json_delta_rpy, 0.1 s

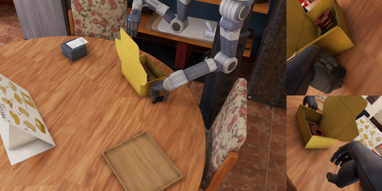R 353 -301 136, 15 21 -97, 55 80 25, 26, tips 15 26 124, 21 67 125, 4 67 125, -13 68 122, -27 70 110. L 368 154 15, 1 -1 -100, -35 93 -1, 32, tips 15 -21 125, 21 -67 125, 4 -69 125, -12 -66 122, -28 -66 109. Base. Camera 856 1138 1038, -27 -68 -68, -94 35 2

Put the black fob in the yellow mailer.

{"right": {"grip": 0.28}, "left": {"position": {"x": 0.1, "y": 0.2, "z": 1.8}, "grip": 0.16, "index": {"index_x": 0.0, "index_y": 2.5, "index_z": 0.1}, "middle": {"middle_x": -0.1, "middle_y": 2.9, "middle_z": -0.7}, "little": {"little_x": -0.1, "little_y": 1.2, "little_z": 0.0}}}
